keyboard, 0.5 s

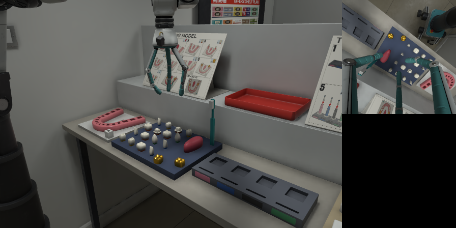R -20 228 831, 0 100 0, -78 0 63, 61, tips 0 -58 200, 23 13 199, -23 13 199. Base. Camera 466, -1 36 93, 100 3 0

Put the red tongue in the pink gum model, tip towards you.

> d56 f18 w24
